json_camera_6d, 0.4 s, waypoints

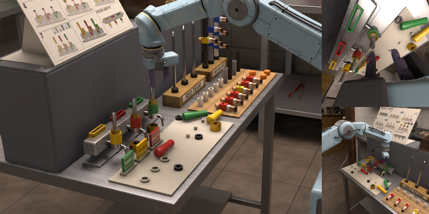R -20 -76 1653, 4 92 40, 91 -20 36, 34. Base. Camera 741, -4 -92 -39
{"arm": {"position": [-0.020, -0.076, 1.653], "rotation": [-0.413, -0.347, 0.842, 0.909, -0.202, 0.364], "gripper": 0.034}, "base": [0.000, 0.000, 0.000]}

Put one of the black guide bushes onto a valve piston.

{"arm": {"position": [0.083, 0.030, 1.613], "rotation": [-0.528, -0.313, 0.789, 0.848, -0.246, 0.470], "gripper": 0.034}, "base": [0.000, 0.000, 0.000]}
